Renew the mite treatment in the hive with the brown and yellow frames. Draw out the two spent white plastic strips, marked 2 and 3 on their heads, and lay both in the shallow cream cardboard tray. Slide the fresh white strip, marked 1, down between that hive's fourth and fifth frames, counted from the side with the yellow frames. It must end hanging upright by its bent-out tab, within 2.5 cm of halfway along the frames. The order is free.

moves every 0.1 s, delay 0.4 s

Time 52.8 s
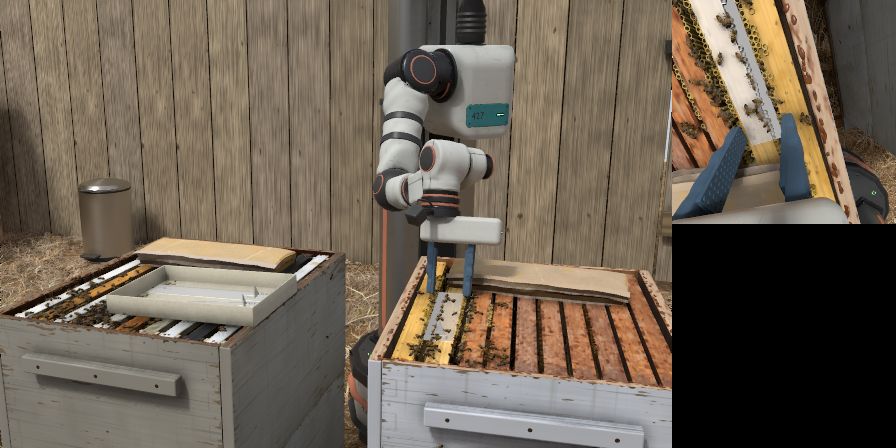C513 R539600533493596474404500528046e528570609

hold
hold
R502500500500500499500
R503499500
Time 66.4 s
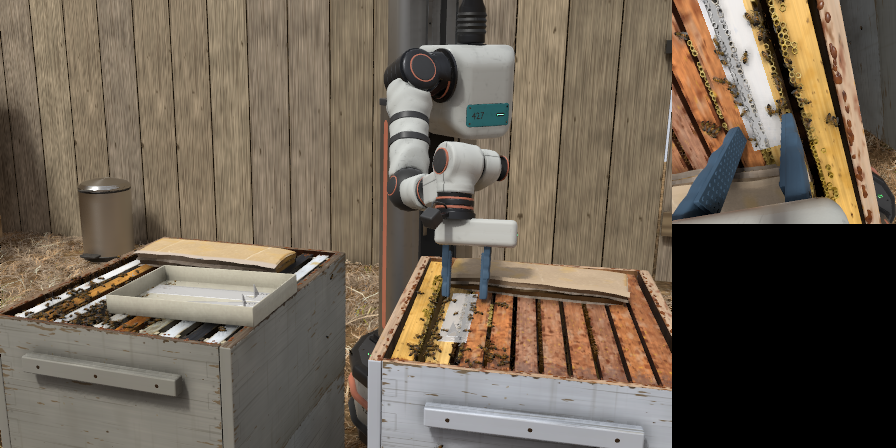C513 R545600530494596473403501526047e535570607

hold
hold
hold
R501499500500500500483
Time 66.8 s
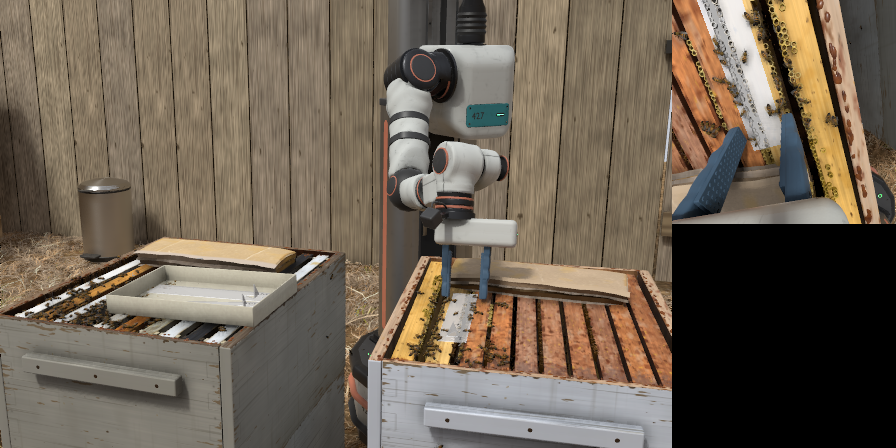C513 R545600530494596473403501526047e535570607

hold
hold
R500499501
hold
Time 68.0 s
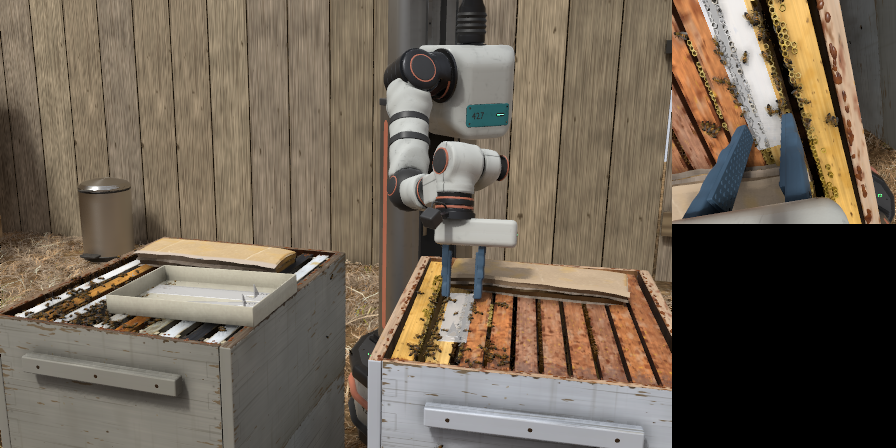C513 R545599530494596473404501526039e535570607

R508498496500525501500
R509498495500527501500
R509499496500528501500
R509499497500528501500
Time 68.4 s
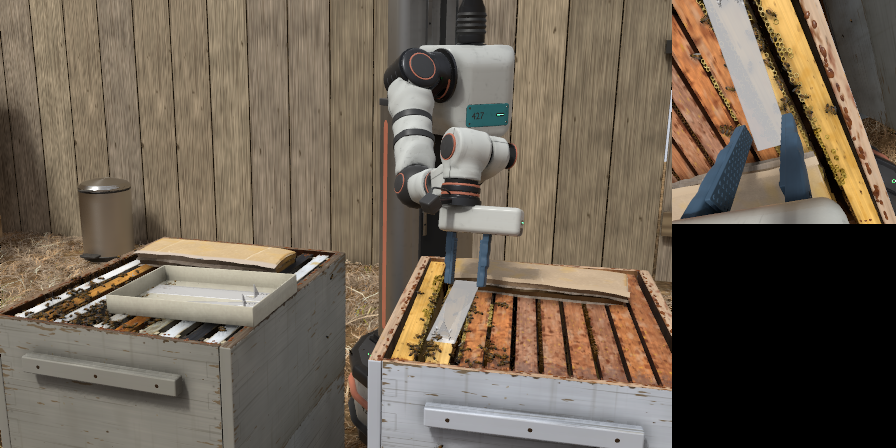C513 R546594528489596475410501543040e539568604

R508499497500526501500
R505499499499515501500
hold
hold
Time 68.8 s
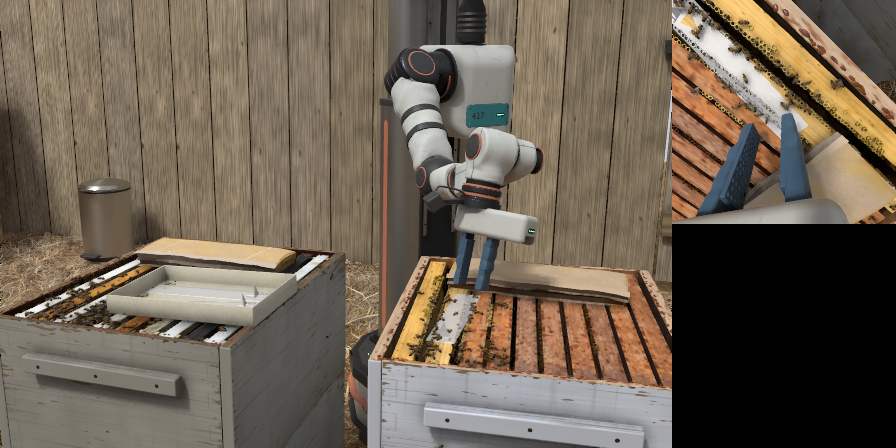C513 R549594526480596482431500573031e549563599

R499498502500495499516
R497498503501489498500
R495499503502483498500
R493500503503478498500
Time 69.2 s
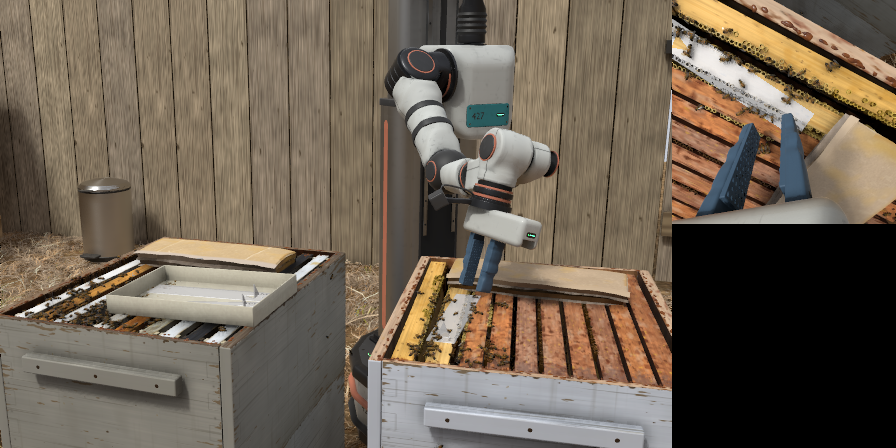C513 R551594526476596487451499587030e553559596

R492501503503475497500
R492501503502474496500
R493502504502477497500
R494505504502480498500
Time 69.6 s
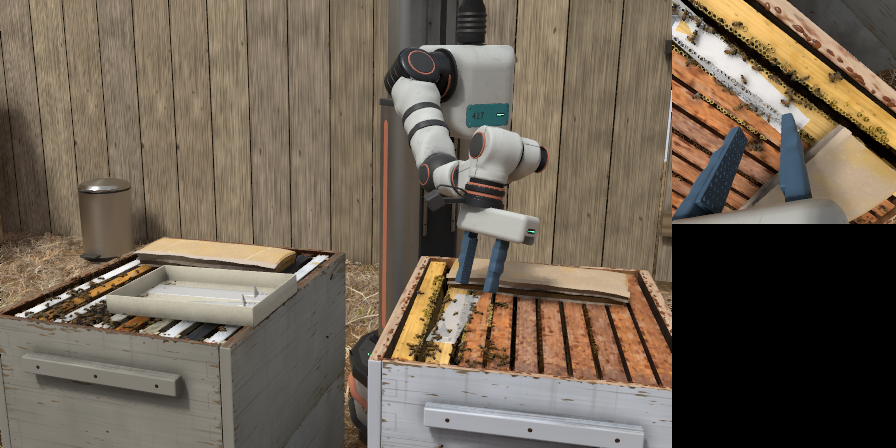C513 R550593526480597485438499578046e550561597

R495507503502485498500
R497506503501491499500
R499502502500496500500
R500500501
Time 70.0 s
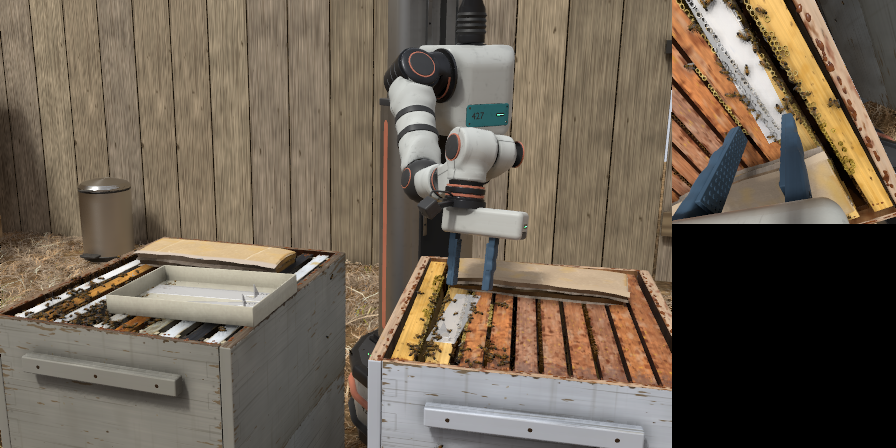C513 R546595528491598483411500546046e542564599

hold
hold
hold
hold
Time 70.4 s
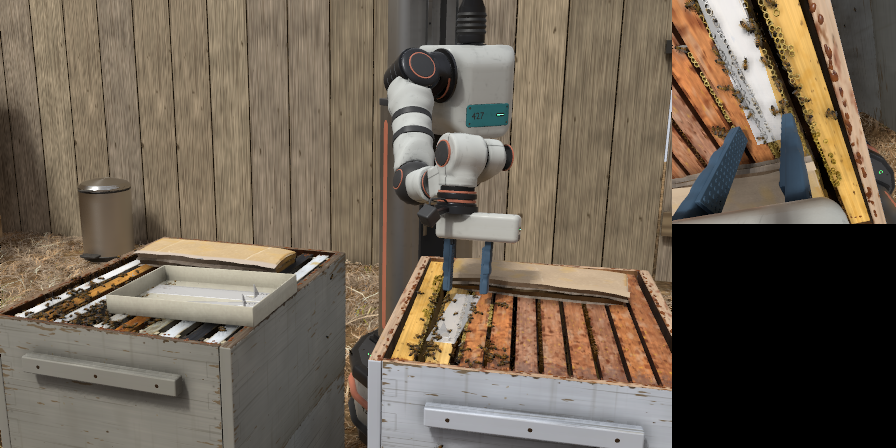C513 R545597528494598483406501534046e538565601

R500500501
R500503500
R501504500
R501504500
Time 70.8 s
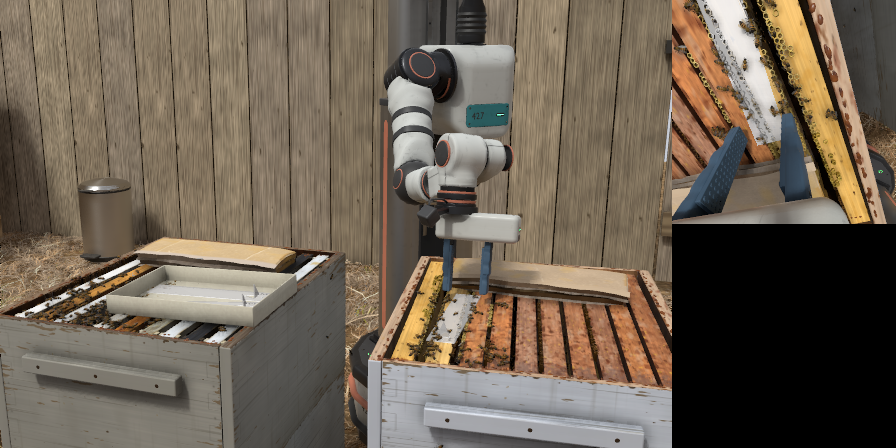C513 R545597528494598483406501535046e538565601

R500504501
R500503501
R501502501
R501501501
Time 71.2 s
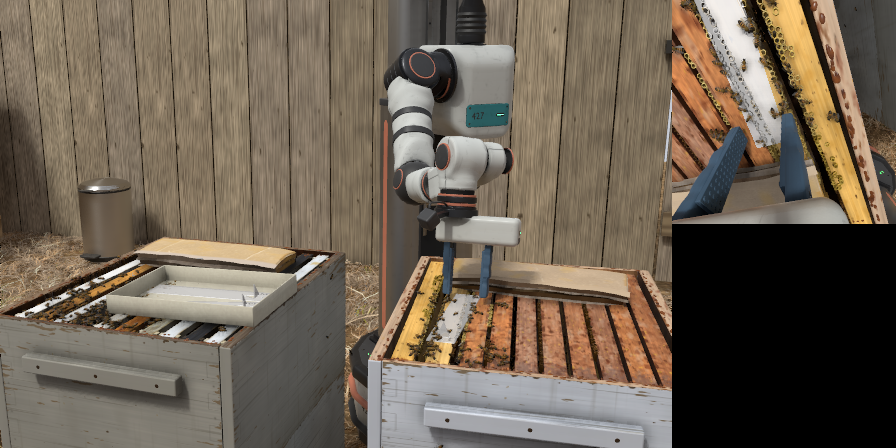C513 R545598528494598483406501535046e538565601

R500501501
R500502500
R500502500
R501503500
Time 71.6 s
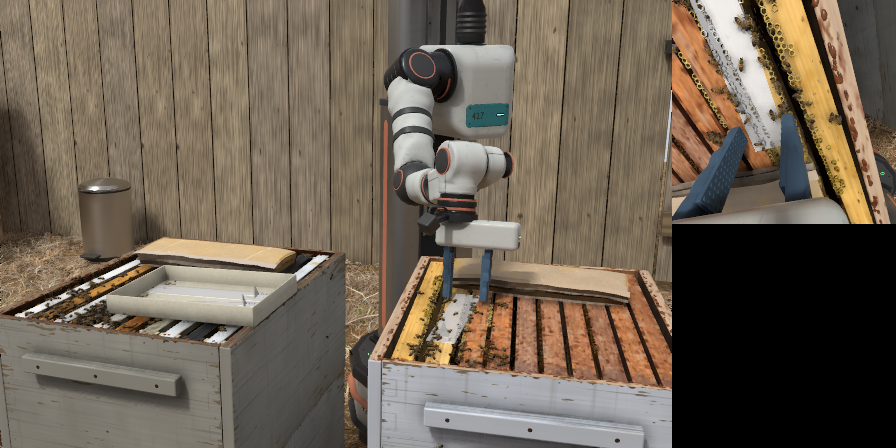C513 R545600528494598483406501535046e538566601

R500500500
hold
hold
hold
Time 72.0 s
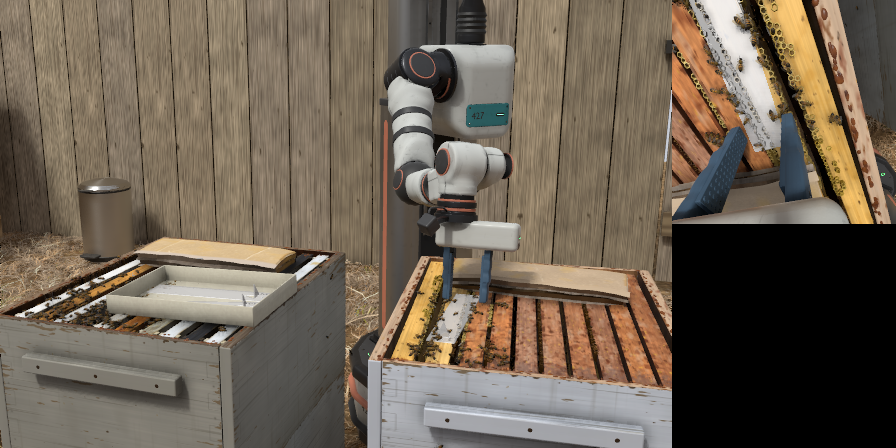C513 R545600528494598483406501535046e538566601

hold
hold
R501500501
R501500501500500500487
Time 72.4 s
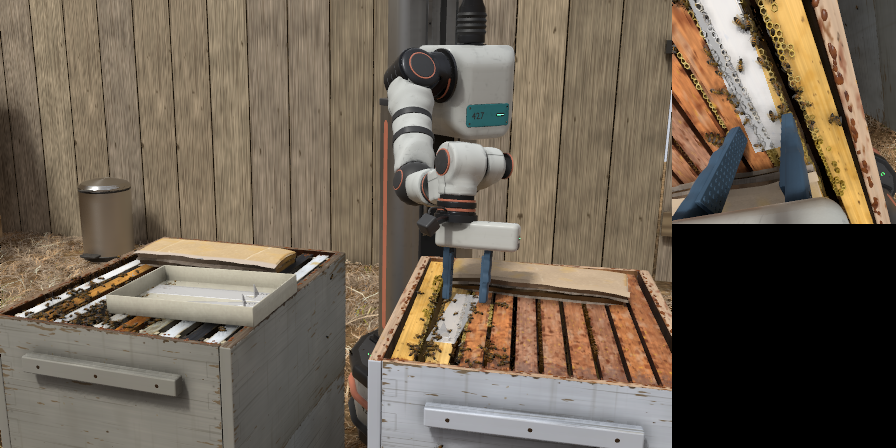C513 R545600528494598483406501535046e538566601

hold
hold
hold
hold
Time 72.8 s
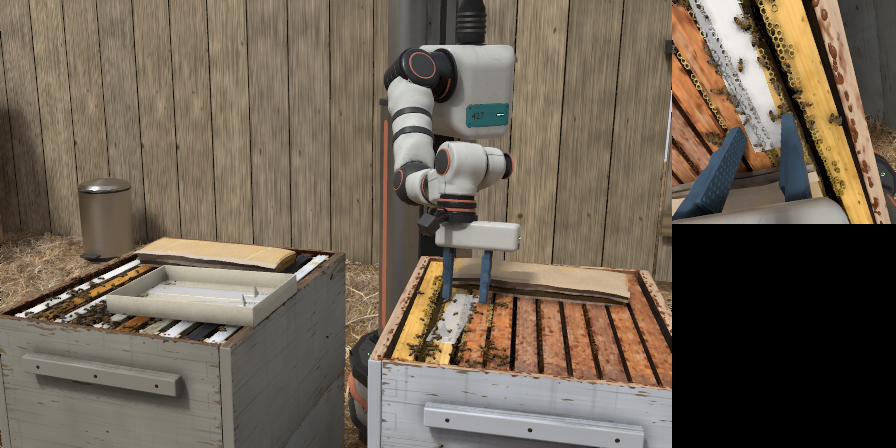C513 R545600528494598483406501535046e538566601

R500500501500500500492
hold
hold
R500498500
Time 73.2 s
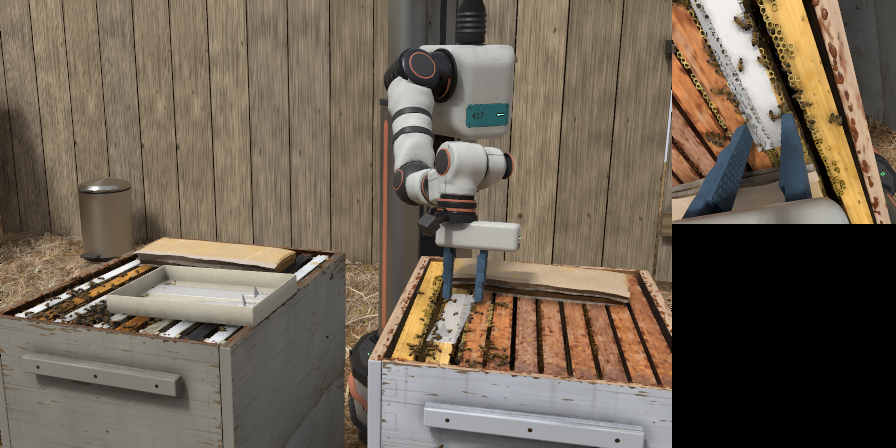C513 R545600528494598483406501535039e538566601

R500497500
R501494500
R501491501
R500490501
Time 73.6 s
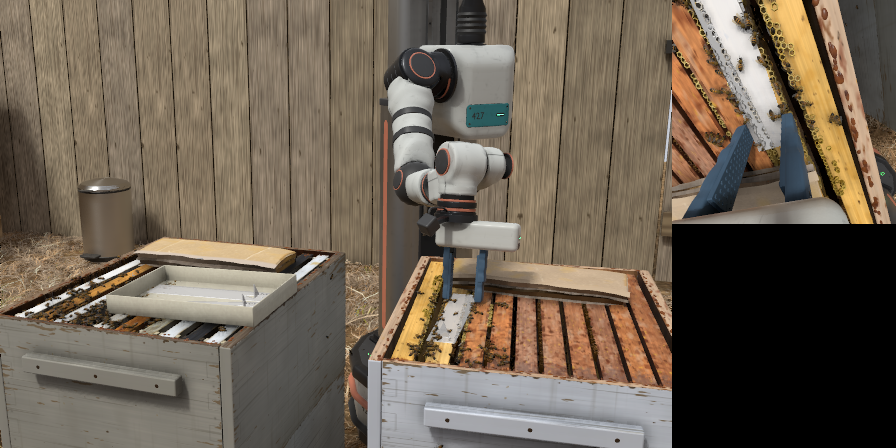C513 R545600528494598484406501535039e538566601

R500490501
R500493501
hold
hold
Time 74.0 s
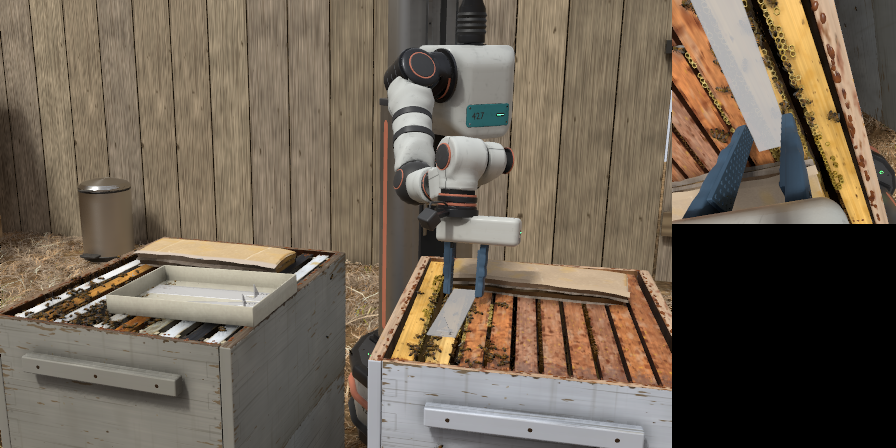C513 R545597528494598483406501535039e538565601

hold
R502497499500505500500
R504495497500512500500
R506495497500518500500
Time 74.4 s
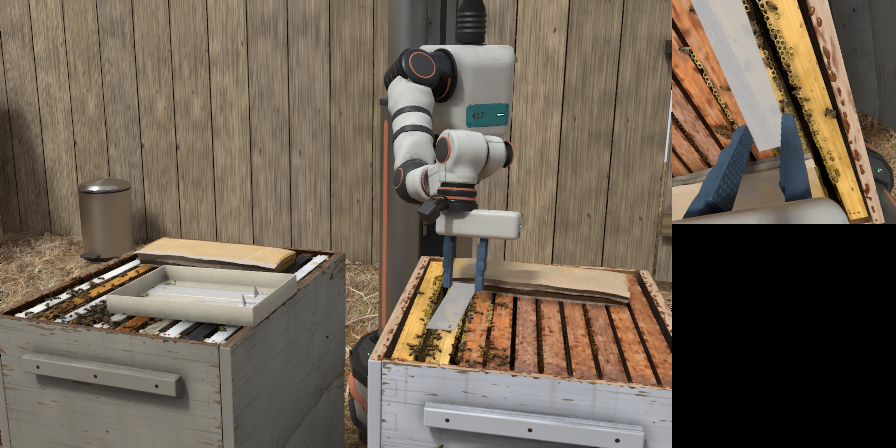C513 R545595528494598484406501535039e538565600

R506495496500522501500
R507497496500525501500
R508499496500527501500
R509500496499528501500
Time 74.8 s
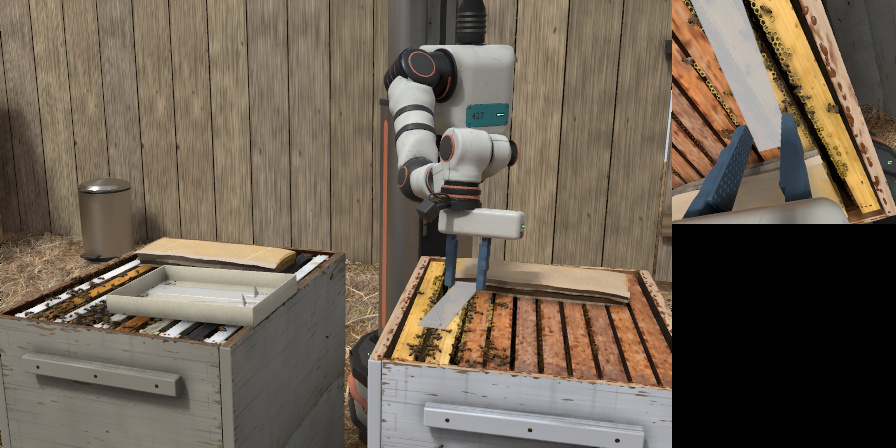C513 R546594527493599485411500547039e540564599

R509500496499528502500
R509499497499527502500
R509497498499527501500
R509497498499528501500
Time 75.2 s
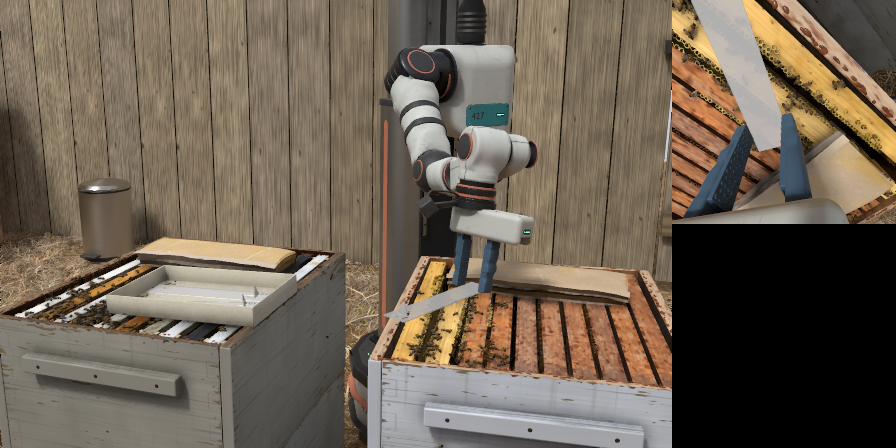C513 R549594525486599490437499578039e547559595

R509499499499527502500
R509501500499525502500
R507503501499522502500
R505505501499516501500
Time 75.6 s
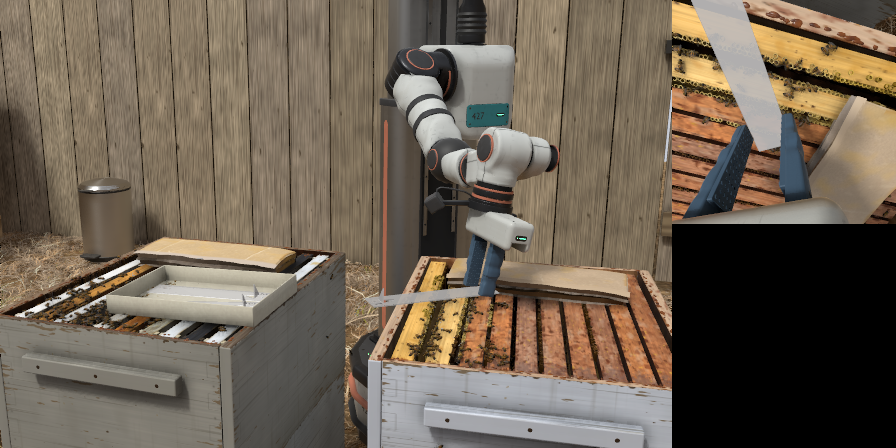C513 R553593523481598497476498597039e553553591

R503507502499510501500
R502509501499505500500
R501510501
R500506501500500500500
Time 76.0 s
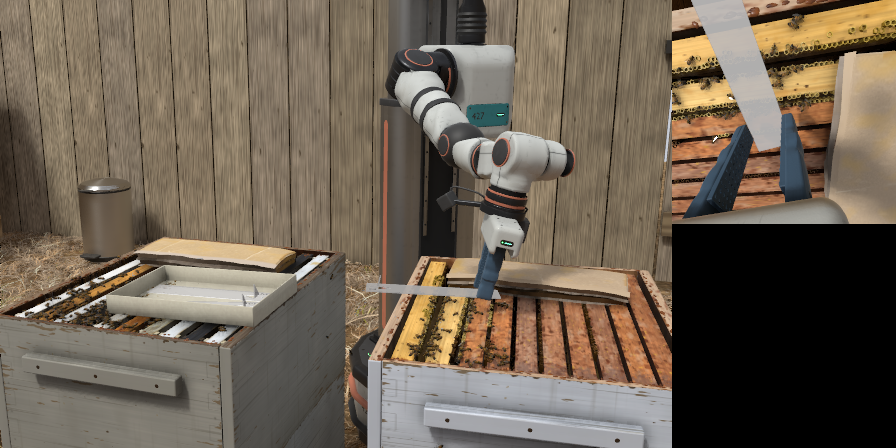C513 R556595523479598504512499599039e557545588

R500502501500500500511
hold
hold
hold
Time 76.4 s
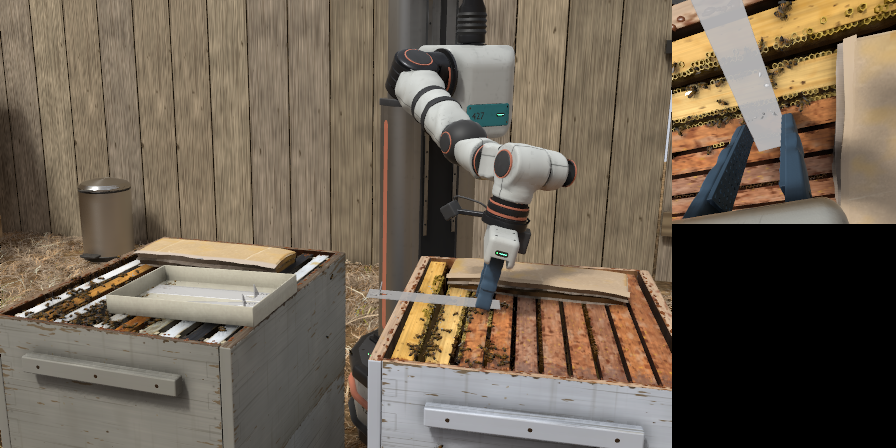C513 R557599523479598505519499598039e558544587

hold
hold
R500488503
R498478503500500499506
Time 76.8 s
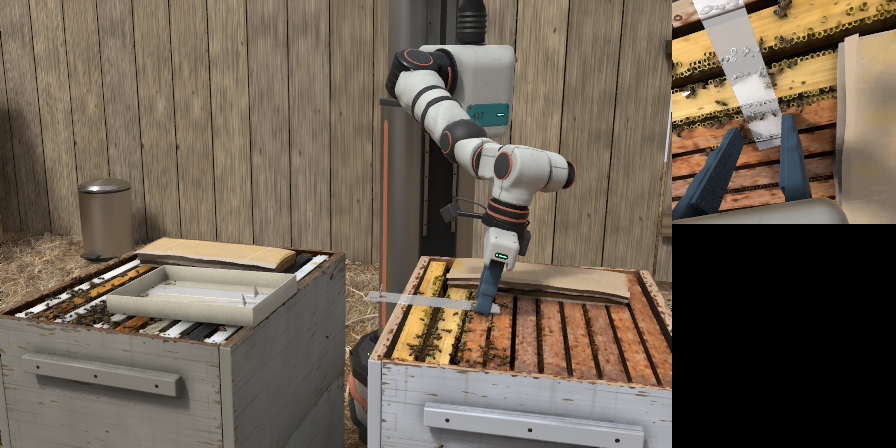C513 R557599523479598505519499598050e558544587

R483481498498501493500
R467487494496502487500
R460490495497500483500
R460488497497499482500
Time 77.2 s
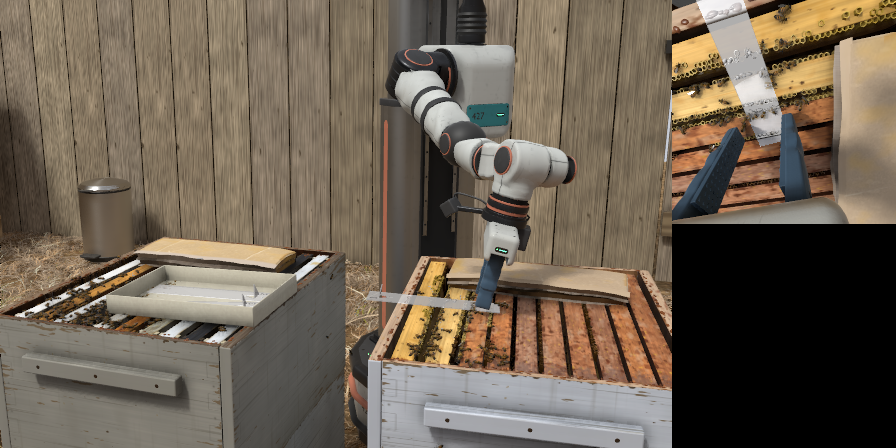C513 R557596524479598505519499598050e558544588

R462487500497499483500
R465489504498498484500
R467491508498498485500
R469492510497498486500
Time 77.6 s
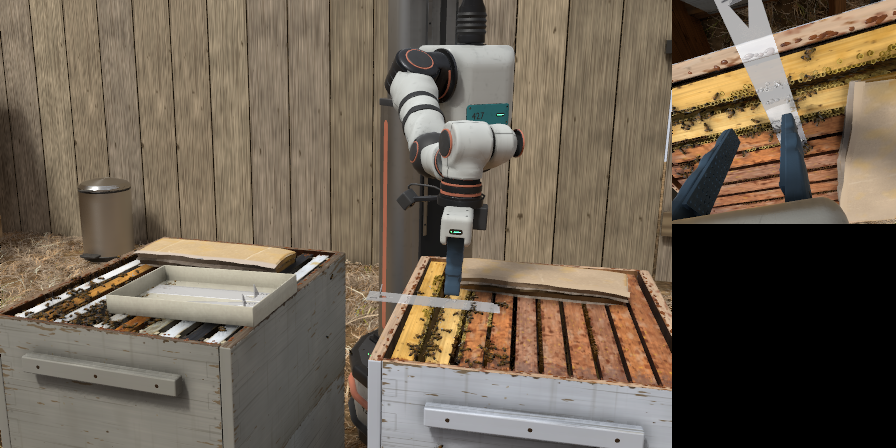C513 R543590521500600500519500598056e544550588

R473493513498499487500
R476494515498500488500
R480497517498500488500
R484500517499501488500
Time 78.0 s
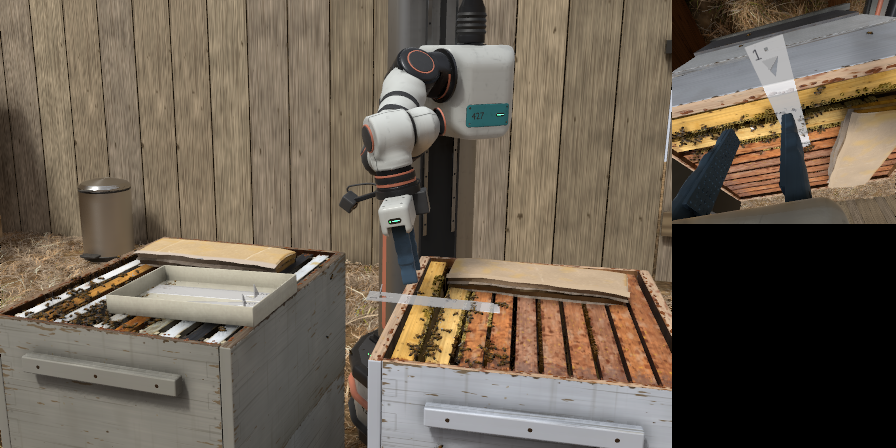C513 R529587523520598497517499599056e521550590

R488503513499502490500
R491505508499502492500
R495503504499502495500
hold
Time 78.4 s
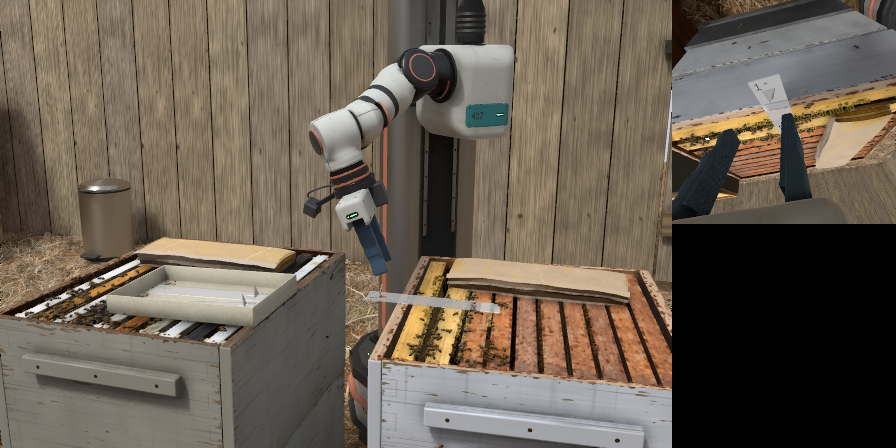C513 R517585530540592494515500599056e499545600

hold
hold
R500510500
R500520500
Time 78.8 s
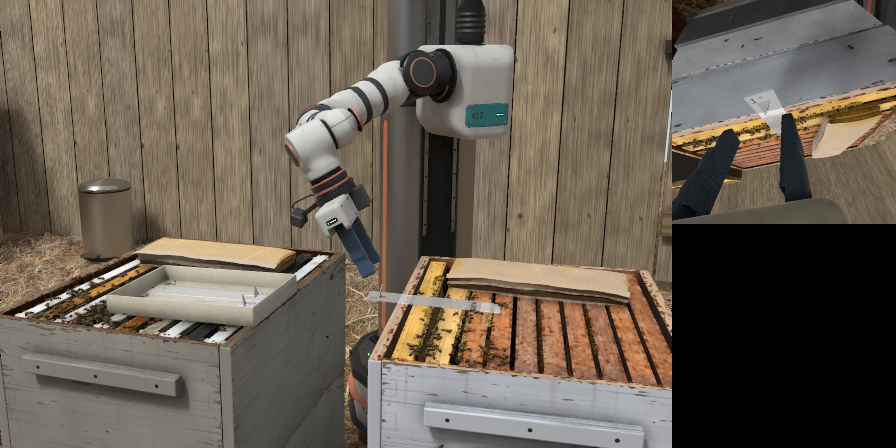C513 R514587532548587492517499598056e490538606

R501523500
R501521500499501500500
R501518500
R500514501
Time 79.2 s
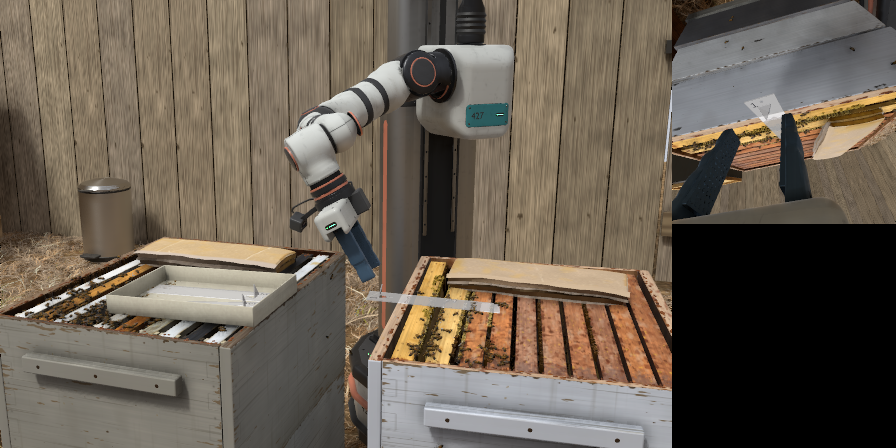C513 R514588532548587492517500598056e490539606

R500507500
hold
hold
R501500501500500500474
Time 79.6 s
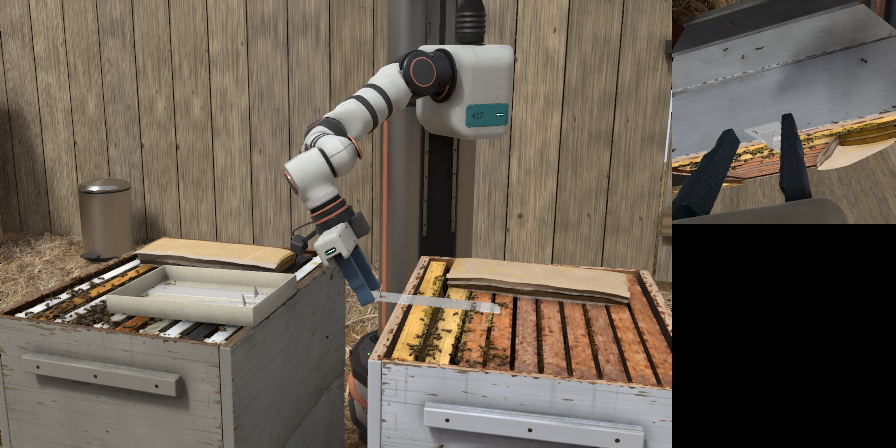C513 R514599532549587491518500598056e494545605

hold
hold
hold
hold
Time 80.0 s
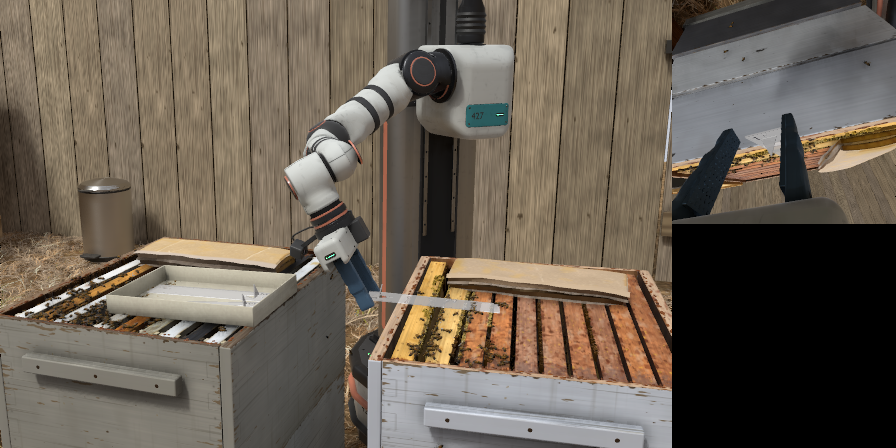C513 R514600532548587491518500598056e495546605

hold
R501488501
R502478501501501500500
R505476500505506498500
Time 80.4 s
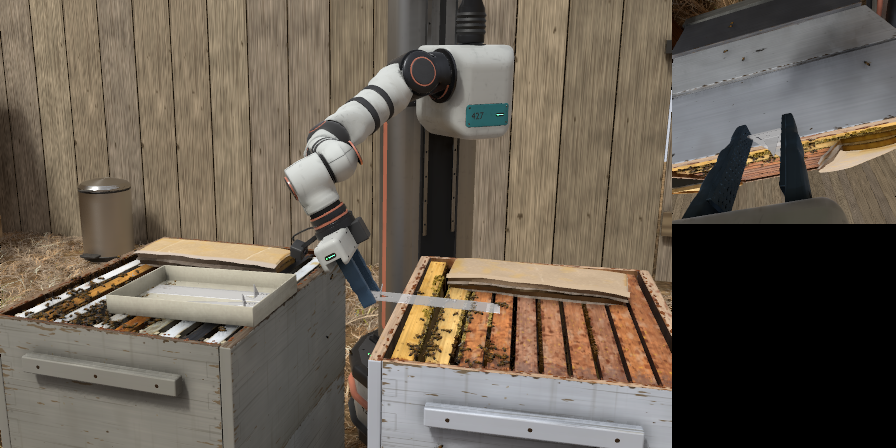C513 R514600532549587491518500598039e495546605

R510479499509512496500
R515481498512516495500
R518481498514519494500
R519482498516521494500
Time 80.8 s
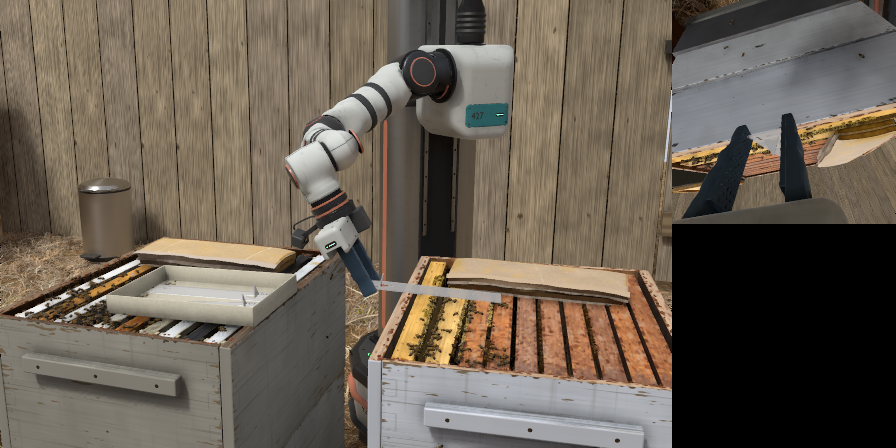C513 R515594532549587491520498598039e493543605

R518482498517521494500
R518482498517521494500
R518482497517521494500
R518483497517521494500
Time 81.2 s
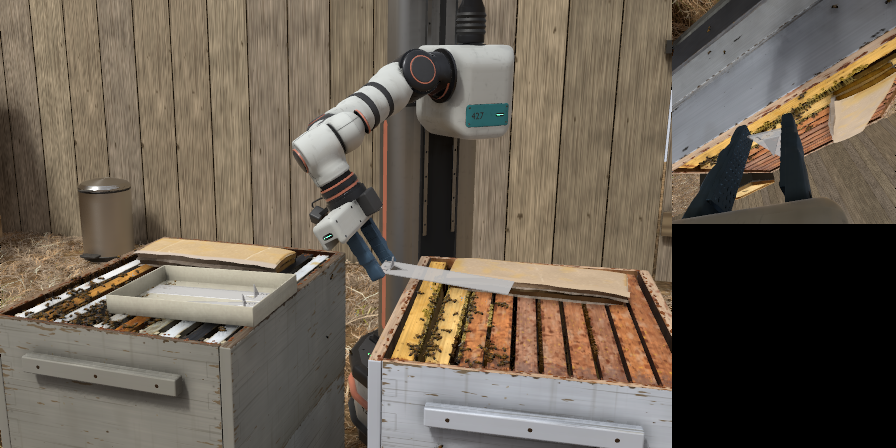C513 R521586530554584495545477587039e495542603

R518483497517521494500
R518483497517521494500
R518482496518520494500
R518482495518520494500
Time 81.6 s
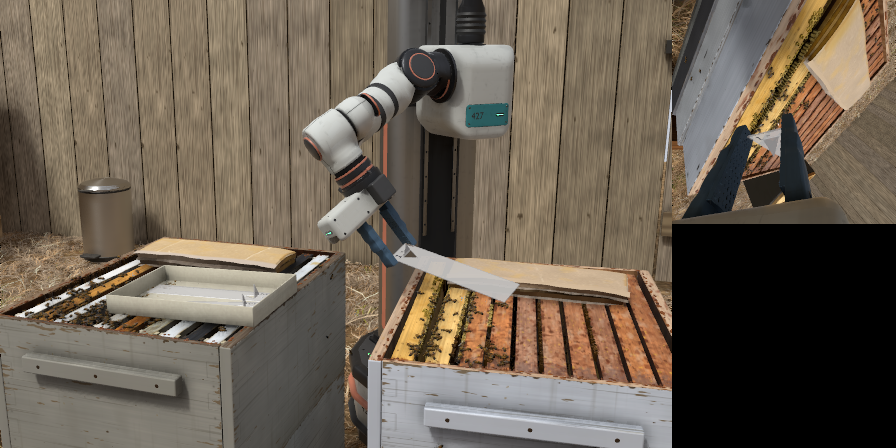C513 R529578529560580498566452558039e499543599

R518481494517520494500
R518480494517520493500
R519479493518520493500
R519478493518520494500
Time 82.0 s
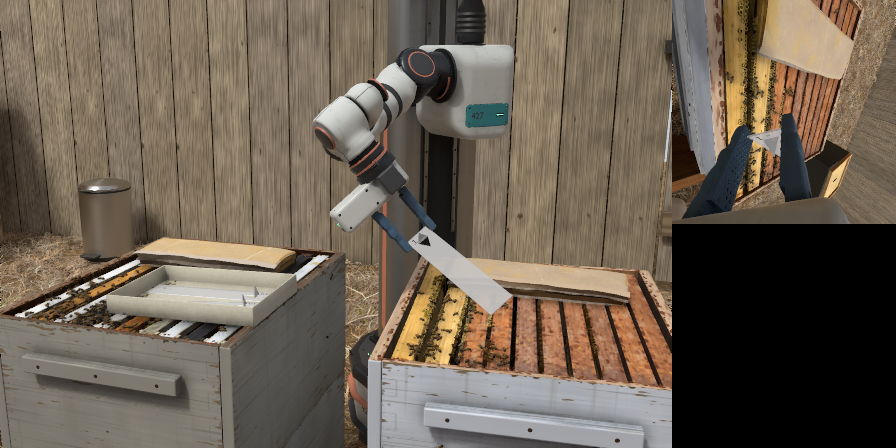C513 R537571527566575499574435519039e503543596

R518477493518520494500
R518477493518520494500
R518478492518520493500
R517480492518520493500
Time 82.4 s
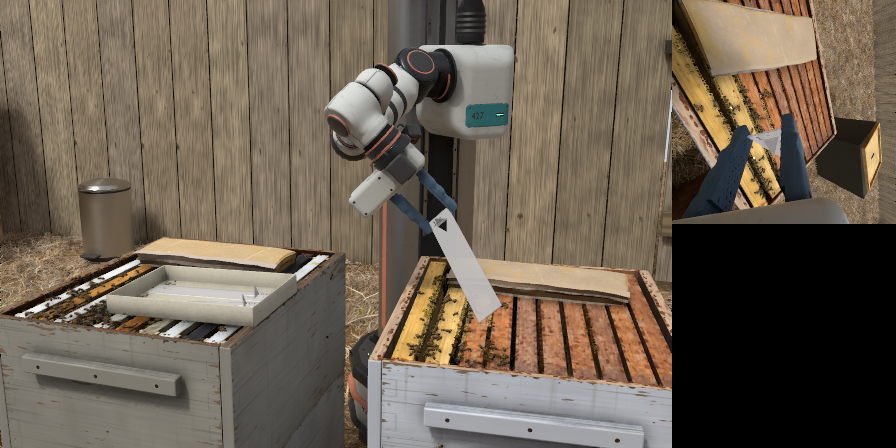C513 R545562523572569497567429477039e507542592

R517482493519520494500
R517485493519519494500
R517488492518519493500
R516492492518519493500
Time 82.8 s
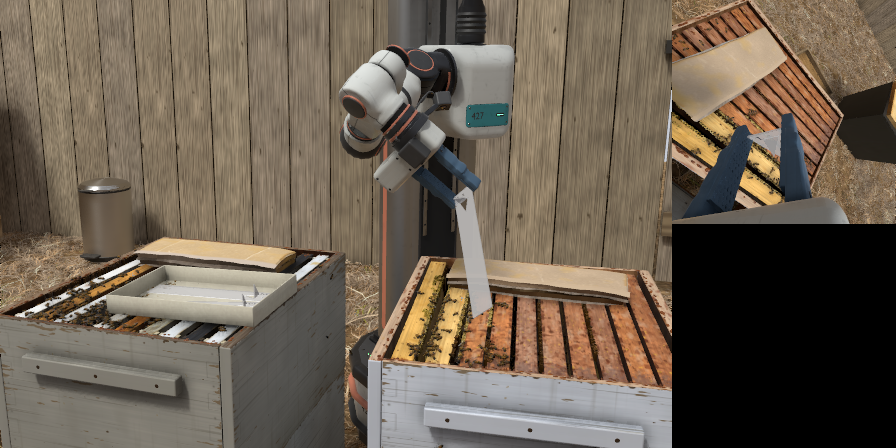C513 R552553520576565493550435444039e511541589

R516495493519519494500
R516498492519519494500
R515500492519518494500
R513502494516516494500
